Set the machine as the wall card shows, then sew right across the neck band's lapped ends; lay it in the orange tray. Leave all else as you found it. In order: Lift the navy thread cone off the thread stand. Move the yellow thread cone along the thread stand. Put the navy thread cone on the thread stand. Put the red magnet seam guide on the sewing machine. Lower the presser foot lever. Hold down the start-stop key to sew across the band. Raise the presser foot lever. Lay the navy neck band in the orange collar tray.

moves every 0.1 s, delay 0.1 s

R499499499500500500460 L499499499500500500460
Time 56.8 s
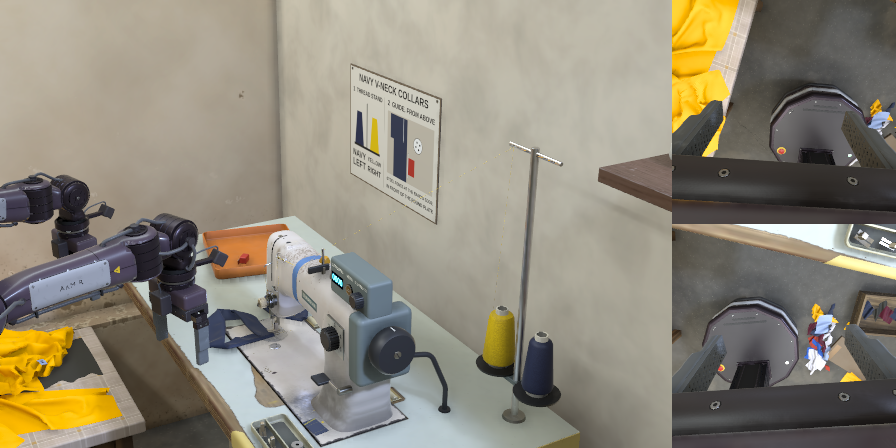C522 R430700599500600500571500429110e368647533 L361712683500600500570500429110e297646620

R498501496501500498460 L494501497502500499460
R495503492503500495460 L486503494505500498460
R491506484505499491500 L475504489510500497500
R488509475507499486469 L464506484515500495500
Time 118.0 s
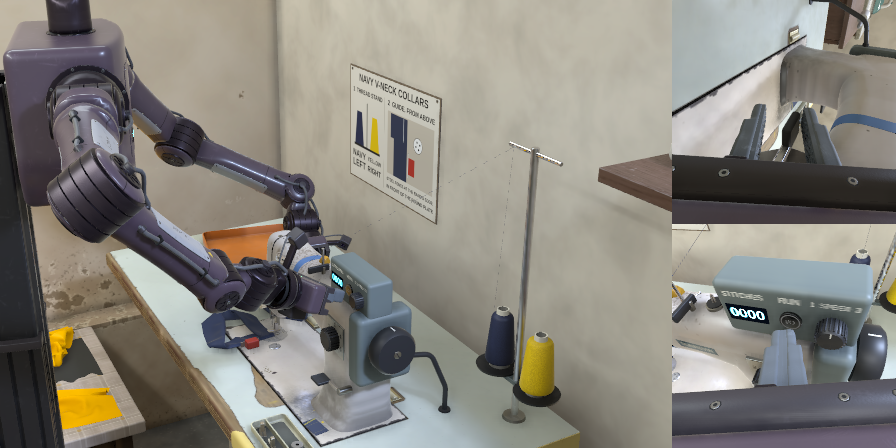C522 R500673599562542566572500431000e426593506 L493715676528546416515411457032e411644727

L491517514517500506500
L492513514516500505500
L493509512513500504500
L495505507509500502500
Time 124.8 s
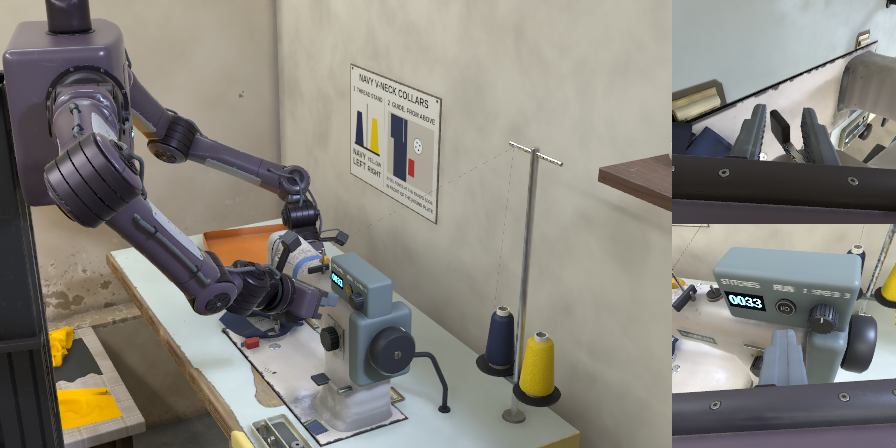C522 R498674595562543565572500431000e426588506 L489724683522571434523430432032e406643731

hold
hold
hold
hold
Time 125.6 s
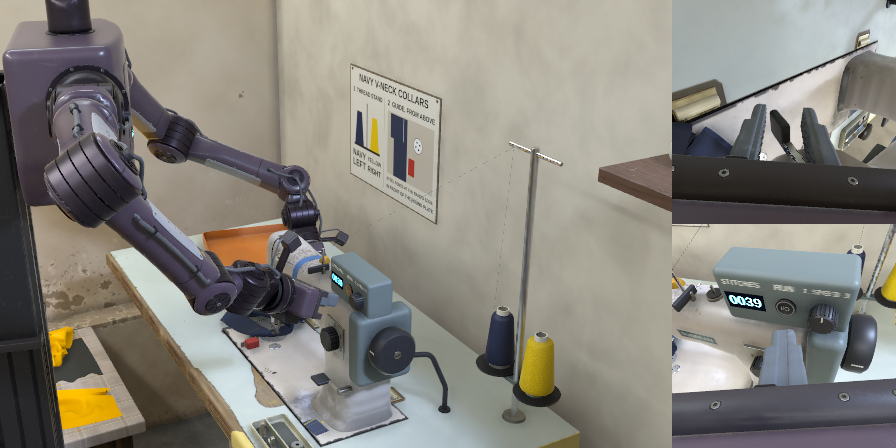C522 R498674595562543565572500431000e426588506 L489724683522571434523430432032e406643731

hold
hold
R504499509500500499500
R509499517
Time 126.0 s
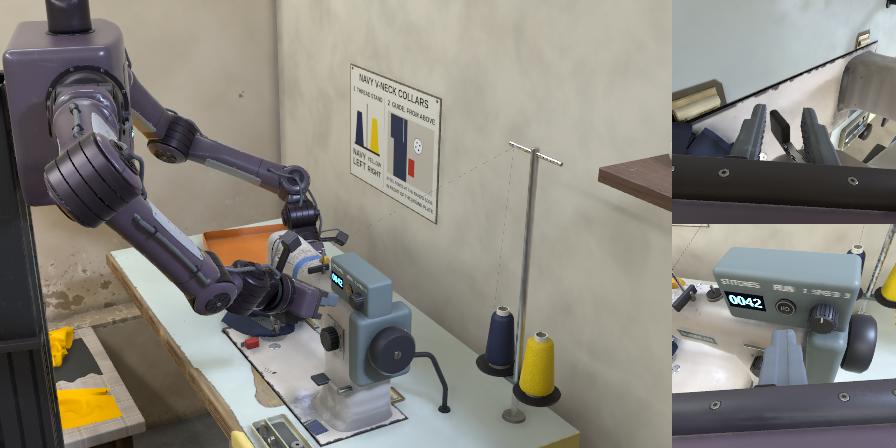C522 R498674595562543565572500431000e426588506 L489724683522571434523430432032e406643731

R509499514
R506499507
R504500503500500500500
R504499503
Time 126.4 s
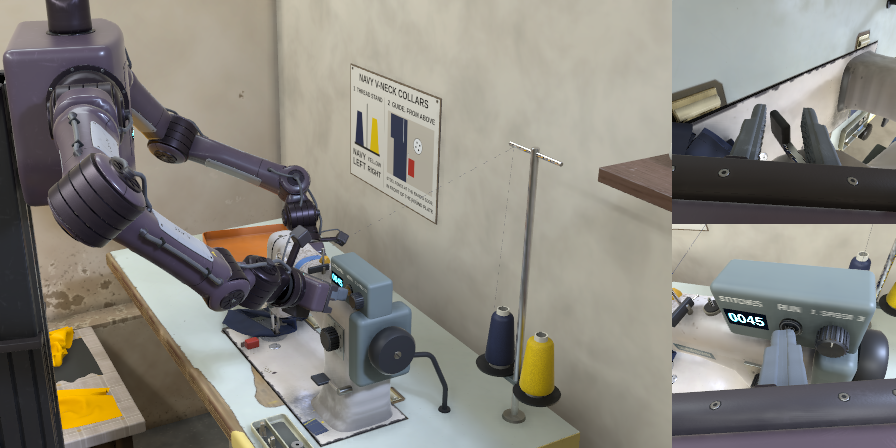C522 R502674600563542565572499431000e426595507 L489724683522571434523430432032e406643731

hold
hold
R496498499
R491498495
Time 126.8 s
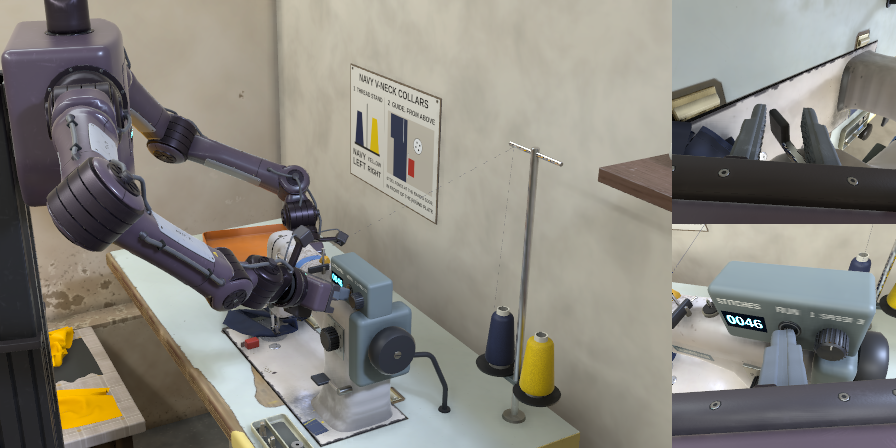C522 R502674600563542566572500431000e426596507 L489724683522571434523430432032e406643731

R488499488
R487500482
R491499488
hold
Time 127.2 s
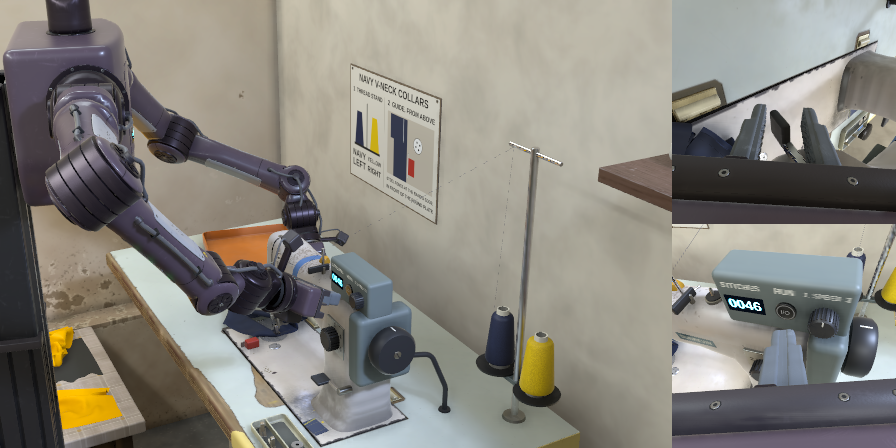C522 R498673595563542565572499431000e426589506 L489724683522571434523430432032e406643731

hold
R500499501
hold
hold
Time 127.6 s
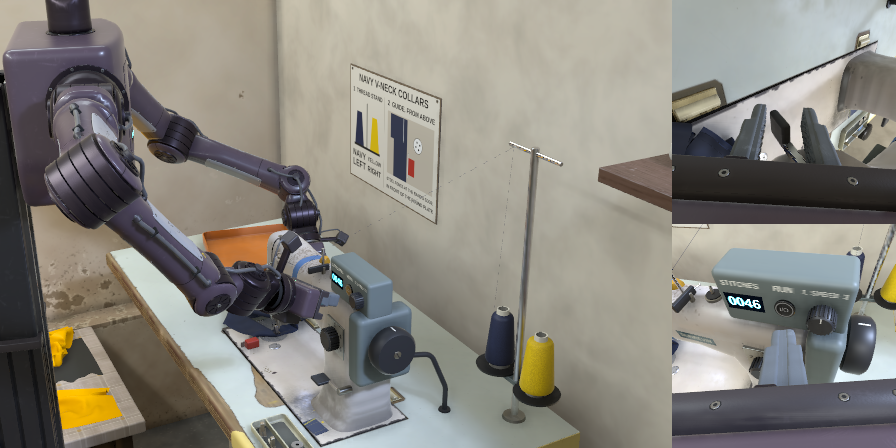C522 R498673595563542566572500431000e426588506 L489724683522571434523430432032e406643731

R498499492500501501500 L500498498498500499500
R498499483499502501500 L502496495495500498500
R498498476498502502500 L504493491491500497500
R498497472498502503500 L505489489488500496500
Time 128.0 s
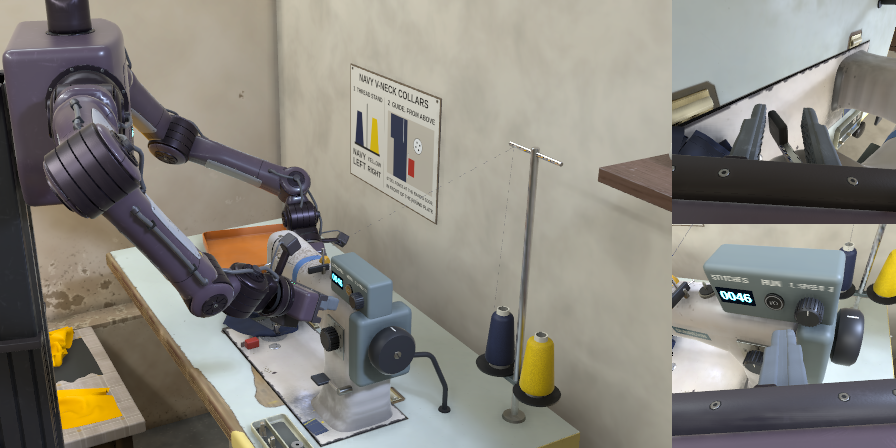C522 R498673590563544564571500430000e426585506 L490723681523567430521426436032e407643730

R498497470497503502500 L505486489486500495500
R499497470497503502500 L504484490486500495500
R498498470498503503500 L503483492486500495500
R498498471498503502500 L502483494487500495500
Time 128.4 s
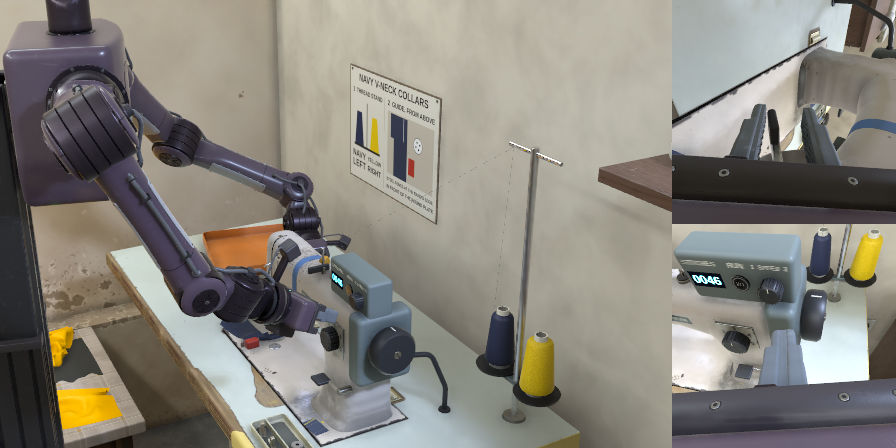C522 R498672576564549560568500427000e426574508 L493717677527550418516413453032e409644727

R498498471497503502500 L500486497490500496500
R498497471497503503500 L499490499493500498500
R498497470498503503500
R498497471498502502500 L498498500
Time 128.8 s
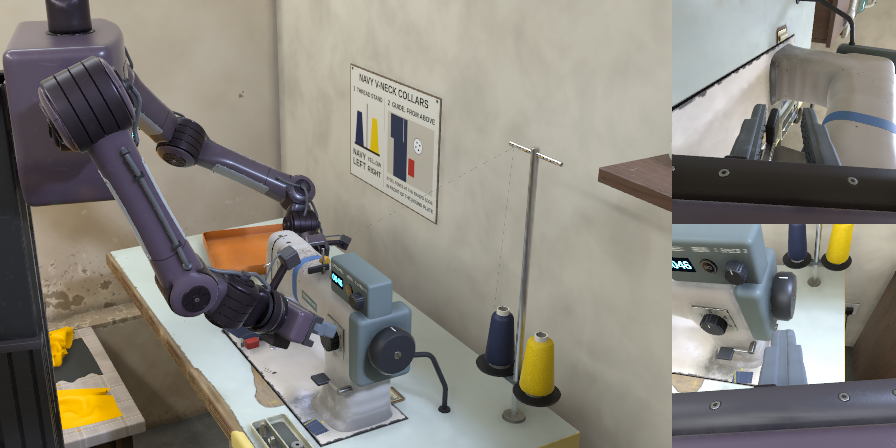C522 R497672563564554555565500424000e425566510 L494712675529537412512407465032e412643726

R499497476498502502500
R499498481498502502500
R499498490
hold
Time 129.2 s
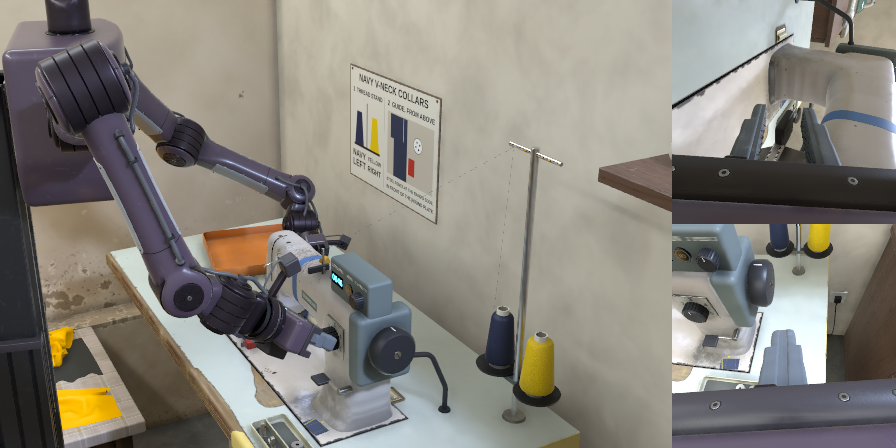C522 R497671552564557551562500422000e425561512 L493712675529537412512407465032e412643726

hold
R498499501500500500540 L496495509500500499500
R498499501500500500540 L492491520
R498499501500500500540 L484488531503500501500
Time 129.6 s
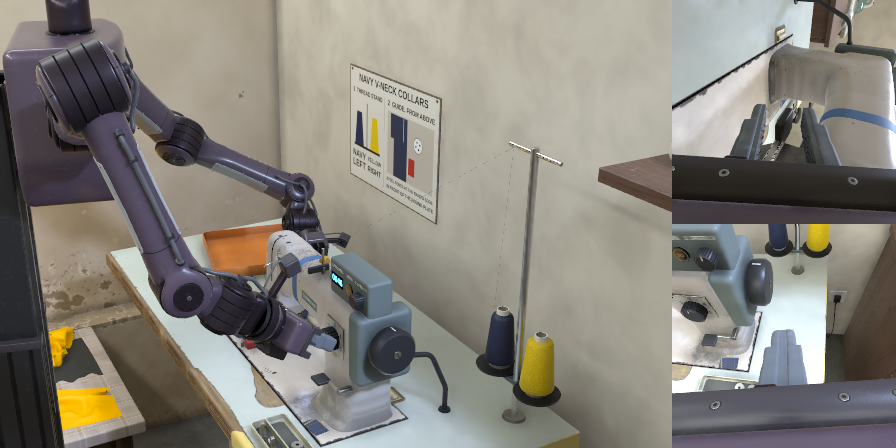C522 R497671552564557551563501422000e425560512 L493711678529537412511407465032e411643727

R498499501500500500540 L477487538507501502500
R498499501500500500540 L473489538511501503500
R499499500500500499540 L472493534514501505500
R499499500500500499538 L473497529516501506500
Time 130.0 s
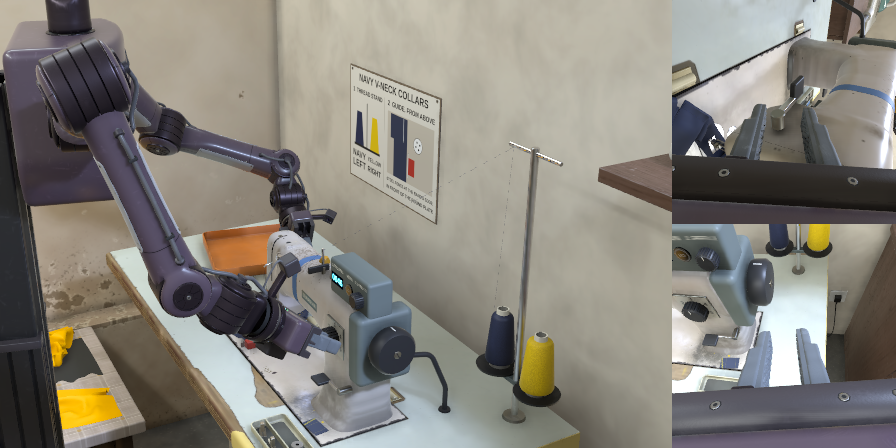C522 R497671553564557552563501422029e425560512 L483706694527549417515413453032e400641737

L474499525517501506500
L474502520516500506500e478486517
L474505515516499506500
L475507510516498506500
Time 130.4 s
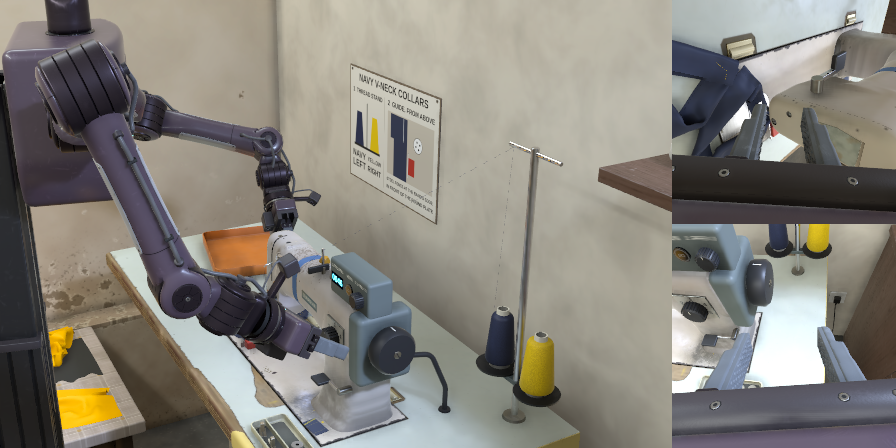C522 R497671552564557552563500422060e425561512 L472707704521571433522430432032e388635746

L476508506516497506500
L476511503516497507500
L477512501516496507500
L478513498515496507500
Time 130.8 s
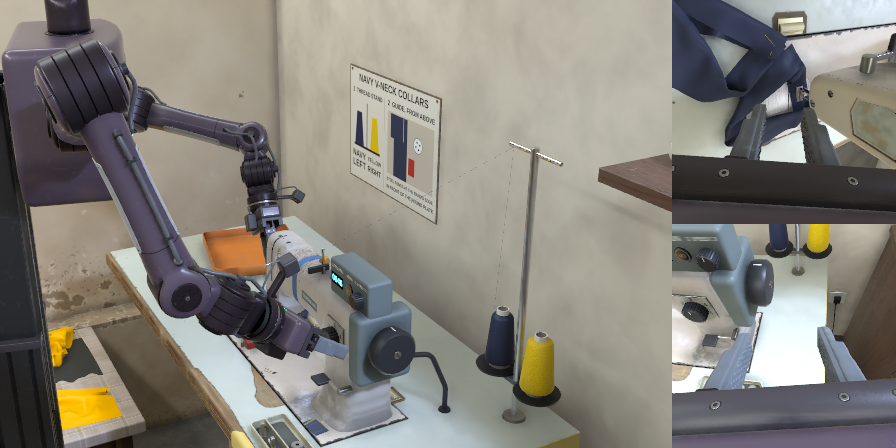C522 R497671553564557552563500422060e425561512 L461711706516587454532451419032e381631750

R499500500 L477513498515496507500
L477513497516496507500
L477513497516496506500
L477512498516496506500
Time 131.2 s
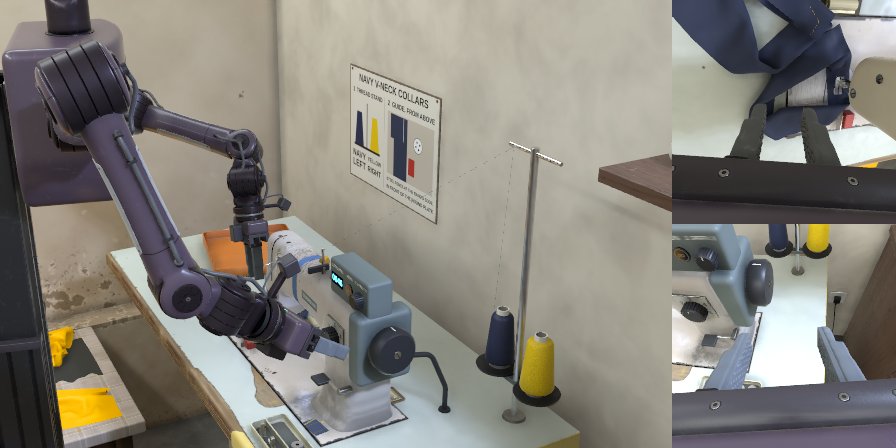C522 R497671552564557552563500422060e425561512 L452717705509597477541476412032e379632749

L477511498515496506500
L482509498512497505500
L488506499508498504500
L494503500504499502500
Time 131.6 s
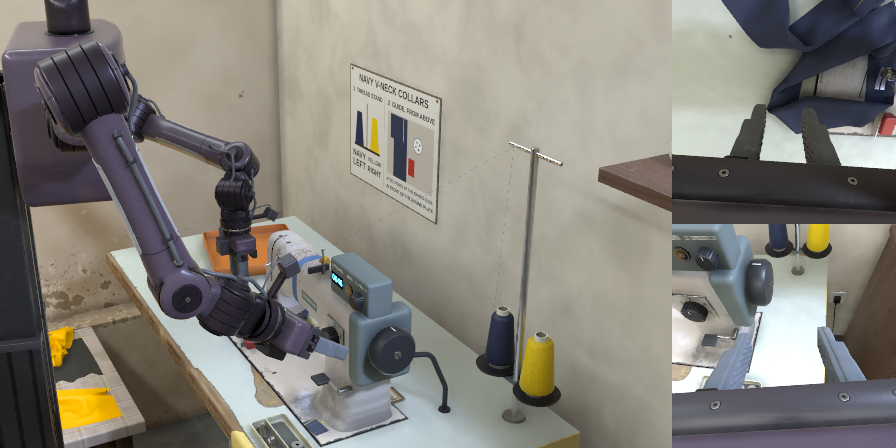C522 R497671552564557552563500422060e425561512 L443722704501600498547497412032e381636746

L497501500
hold
L499499501
L499500501500499500522
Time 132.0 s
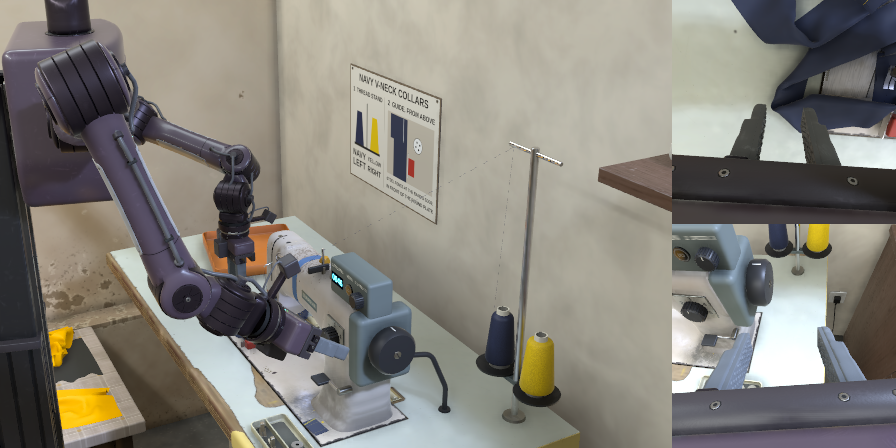C522 R497671552564557552563500422060e425561512 L443722704500600500547500412032e382637745

L500505501500497500500
L501511501500494500500
L502518501500491500500
L502523501500489500500
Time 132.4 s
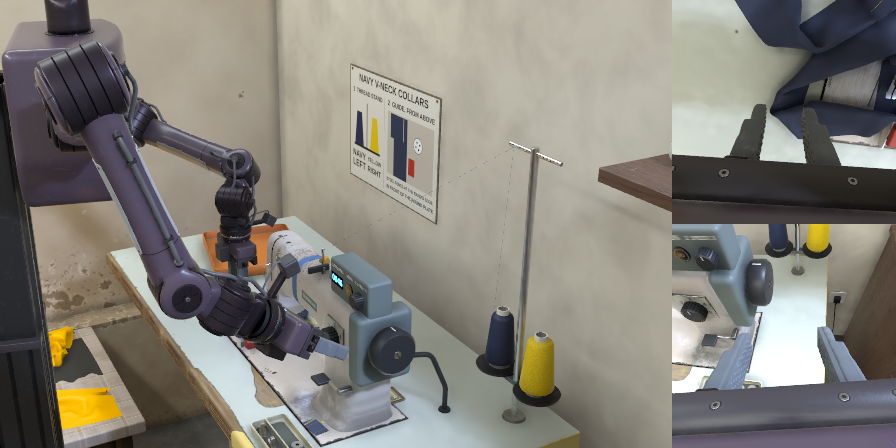C522 R497671552564557552563500422060e425561512 L443726705500600500553500415033e382638744

L501522501500492500500
L501519501500495500500
L500516501
L499513501
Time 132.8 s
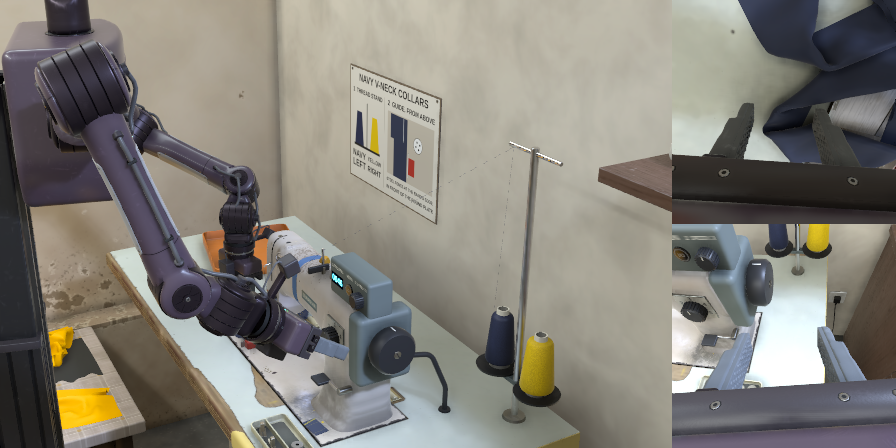C522 R497671552564557552563500422060e425561512 L444735705499600500562501422054e382641741

L499507501
L499502500
hold
hold
hold
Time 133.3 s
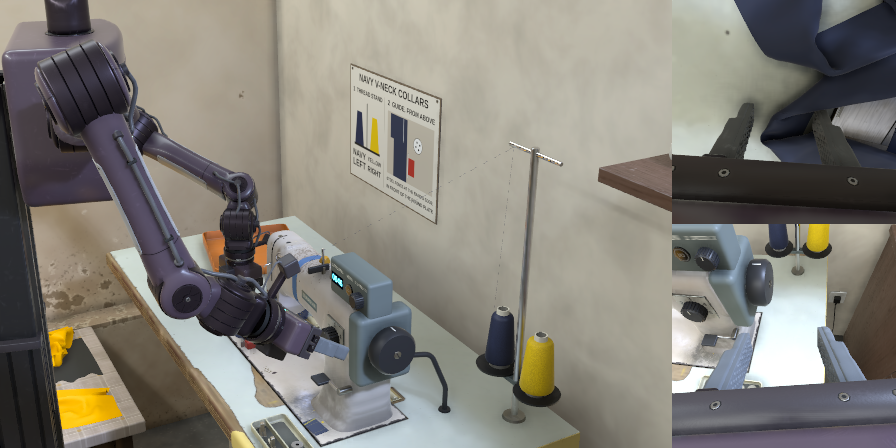C522 R497671552564557552563500422060e425561512 L444738705500600500562500422054e382642740

hold
L499499501500500499460
L499500501500500499460
L499500501500500500460
L499500500500500500460
L499499500500500500467
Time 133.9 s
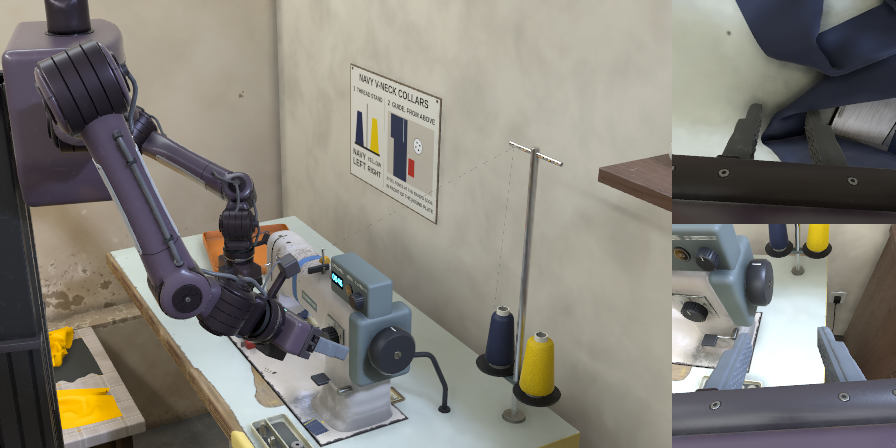C522 R497671552564557552563500422060e425561512 L444738705500600500562500422033e382642740

hold
hold
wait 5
L500501501
hold
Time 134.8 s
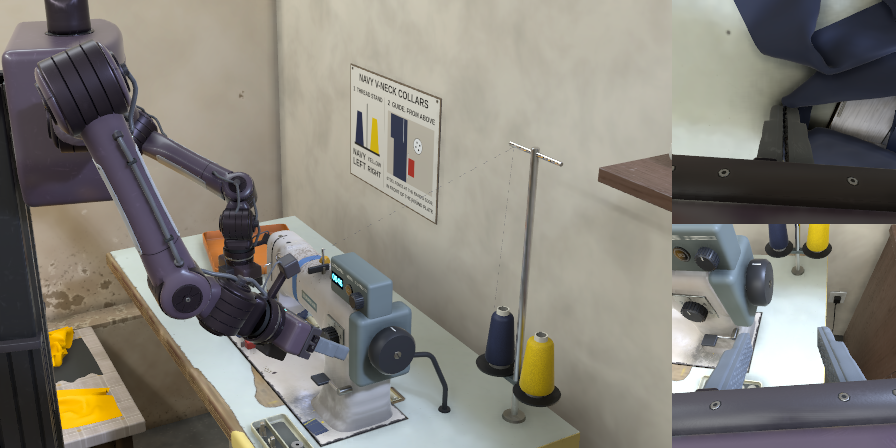C522 R497671552564557552563500422060e425561512 L444738705500600500562500422002e382642740

hold
hold
L499500500
L498495500
L495487501
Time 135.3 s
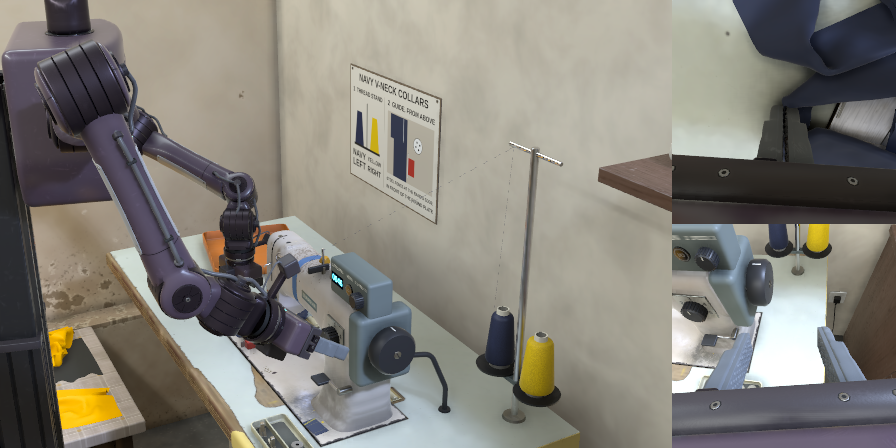C522 R497671552564557552563500422060e425561512 L444738705500600500562500422002e382642740

L487484505
L476487511
L470490516
L468492519
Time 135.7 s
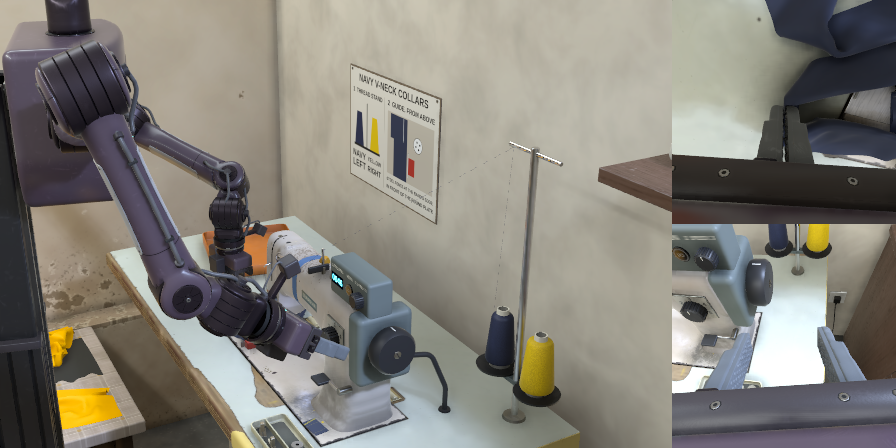C522 R497671552564557552563500422060e425561512 L437732708500600501562500422002e377638744

L471490522
L476483525500500499500
L488474527501501497500
L504466528503502496500
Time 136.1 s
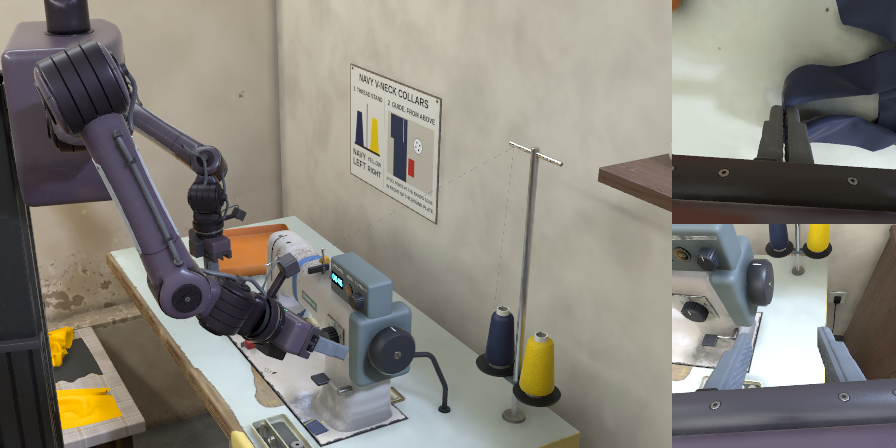C522 R497671553564557552563500422060e425561512 L426726718501600501562500422002e368626752

L515461528503502496500
L520459528503503495500
L520459528504503495500
L520460529504502495500
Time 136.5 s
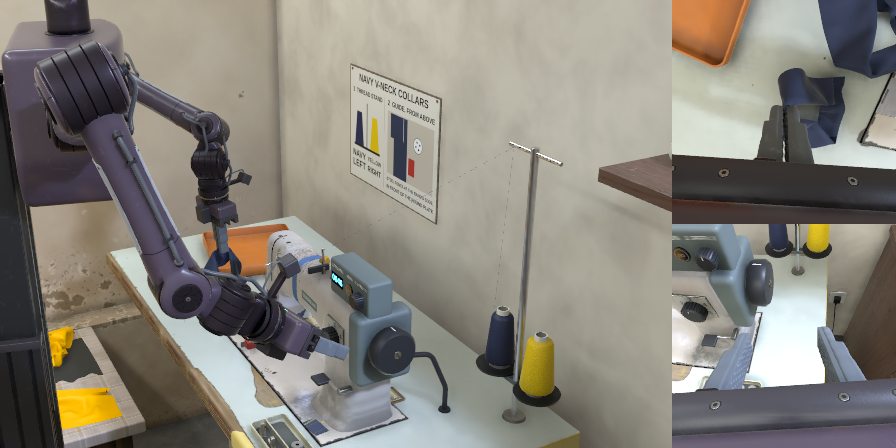C522 R497671552564557552563500422060e425561512 L433708731509599505559499419002e366611758

L518463532503501495500
L517469538504500495500
L514478545504498495500
L510488550503496495500
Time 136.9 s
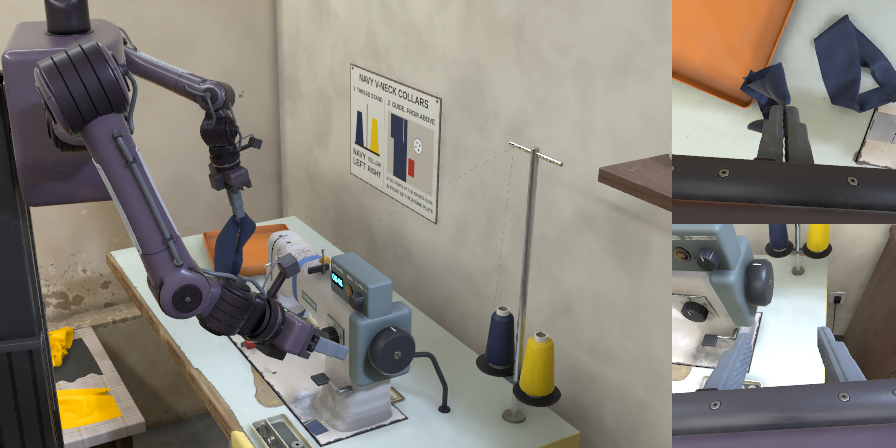C522 R497671552564557552563500422060e425561512 L441693746516598511558500419002e365599761

L505498552503495496500
L501506553504494496500
L498512550503494497500
L496517546502494497500
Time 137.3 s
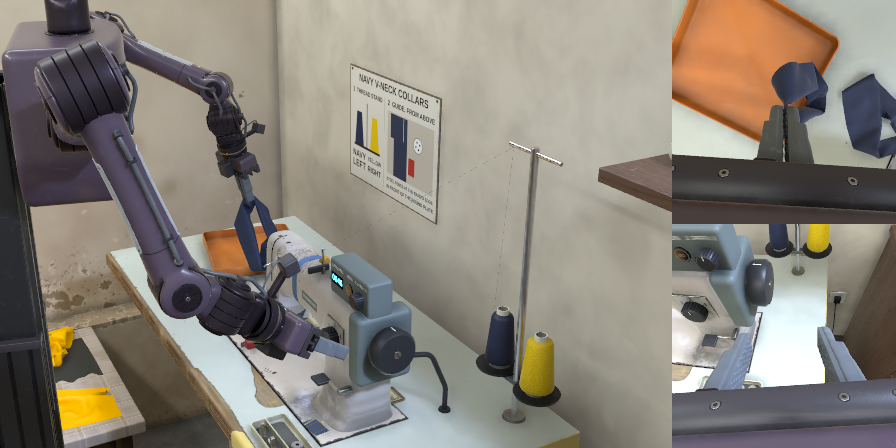C522 R497671553564557552563500422060e425561512 L444694769521596517564500423002e364591761

L495523540502495497500
L493528532
L491531525501499499500
L491533520
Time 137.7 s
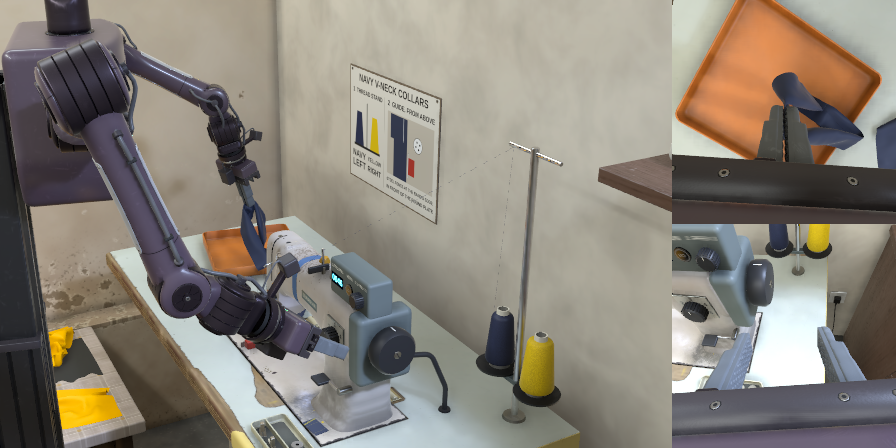C522 R497671553564557552563500422060e425561512 L442705786522595520568499427002e364597761

L491534517
L490534516
L490533516e508525495
L491533516
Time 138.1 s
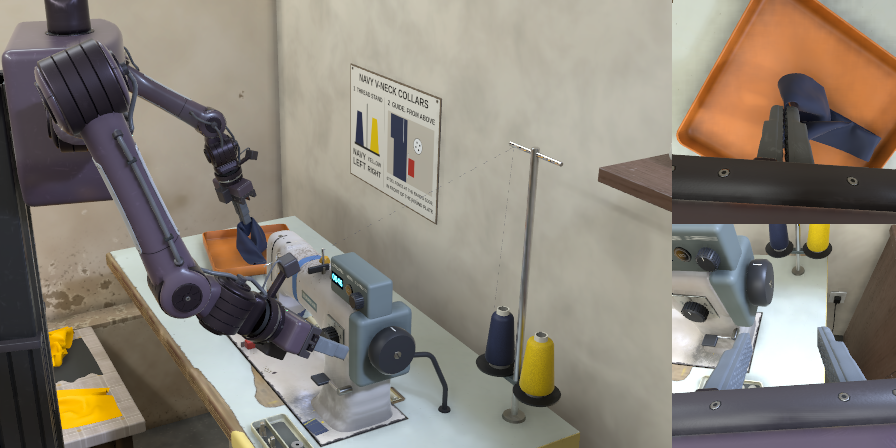C522 R497671553564557552563500422060e425561512 L438720794523595520569499427002e365608759

L493530515
L493524512
L495515507
L497506502
